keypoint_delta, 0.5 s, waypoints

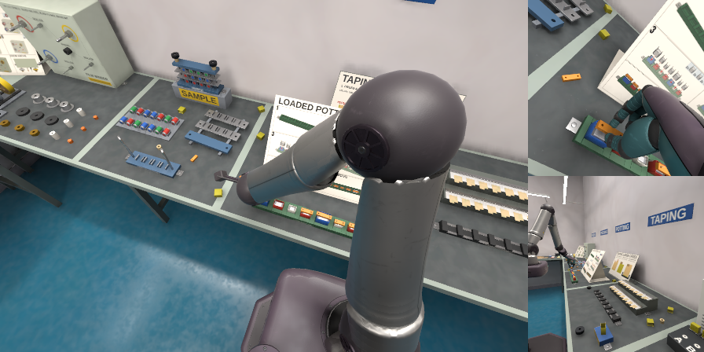R -2 663 369, -1 100 -3, 34 3 94, 1, tips 15 35 125, 16 58 126, 6 44 71, -10 40 63, -21 39 57. Base. Head 20 57. Camera 741, 0 84 55, 100 0 0

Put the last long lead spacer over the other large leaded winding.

R500514500503500504499500495t501503499i500497499m500500500r500500501l500500500 B500500500 E499500
